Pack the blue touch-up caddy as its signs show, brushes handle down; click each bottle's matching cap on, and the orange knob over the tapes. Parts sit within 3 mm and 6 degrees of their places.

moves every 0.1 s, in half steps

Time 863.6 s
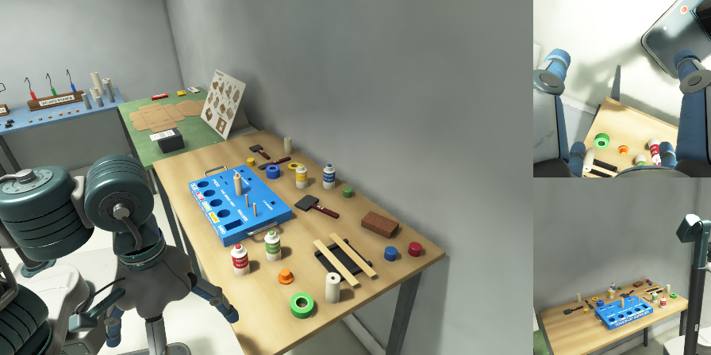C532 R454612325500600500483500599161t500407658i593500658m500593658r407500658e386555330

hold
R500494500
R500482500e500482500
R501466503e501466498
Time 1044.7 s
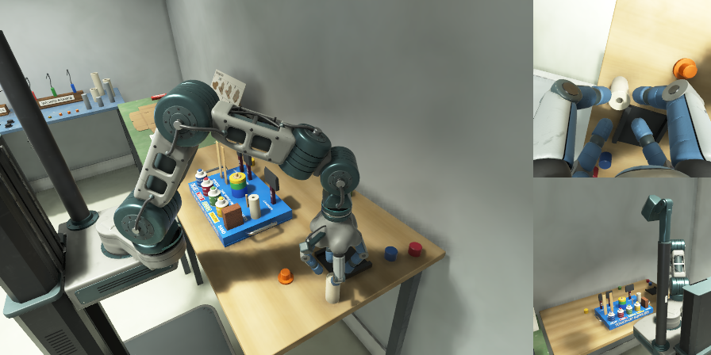C532 R528641374499600501502499600045t500468657i531500657m500531658r468500657e462545383

hold
hold
R499500502
hold
hold
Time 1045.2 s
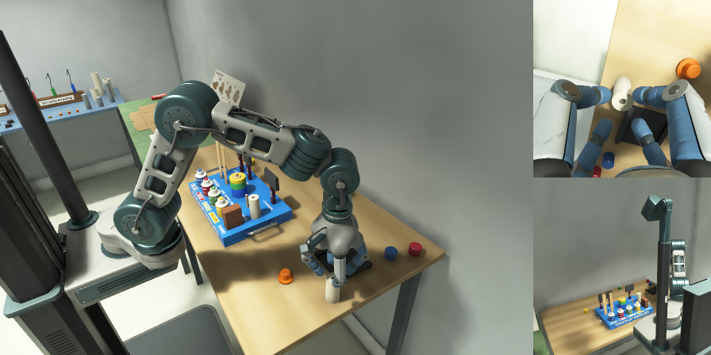C532 R528641374500600500502500600045t500468657i531500657m500531658r468500657e462545382

R498524499499502502500
R498550499
R498554499
R498540499
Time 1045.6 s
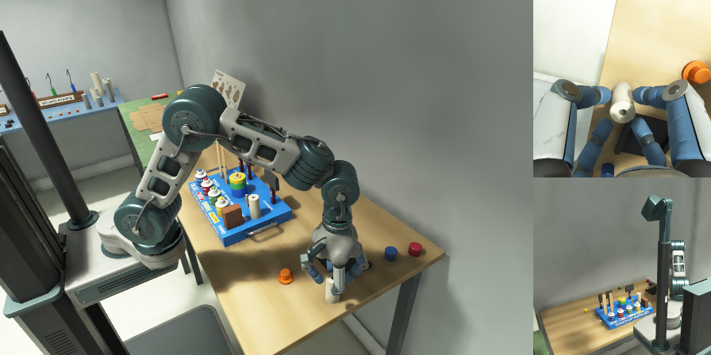C532 R528649374499600500503500600045t500468657i531500657m500531658r468500657e466548382

R497520501
hold
hold
Rt500506500i495500500m500494500r506500500
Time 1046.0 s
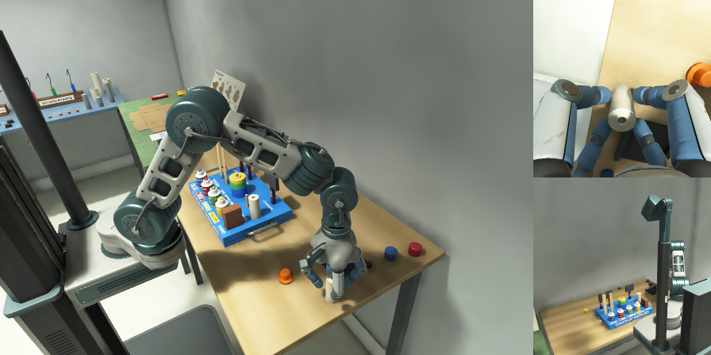C532 R527651374500600500503500600045t500468657i531500657m500531658r468500657e466548382

Rt500512500i489500500m500489500r512500500
Rt500502499i498500499m500497499r502500499
Rt500505498i491500497m500491497r508500497
Rt500501500i499500500m500498500r502500500
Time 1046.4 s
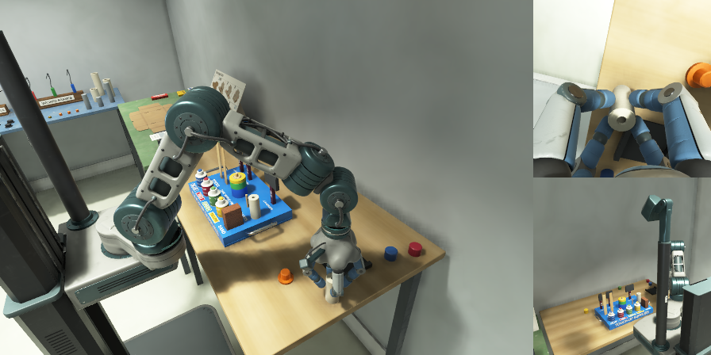C532 R527651374500600500503500600031t500475657i525500657m500525657r475500657e466548382

Rt500506499i492500498m500492498r509500498
Rt500510496i487500494m500486494r514500494
Rt500512495i483500492m500482491r518500491
R500498500
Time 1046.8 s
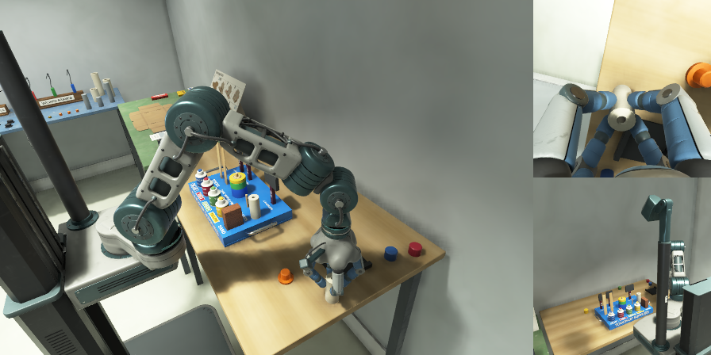C532 R527651374500600500503500600026t500477657i522500656m500522657r478500657e466548382

R500488500
R500474500
R500460500
R500456500
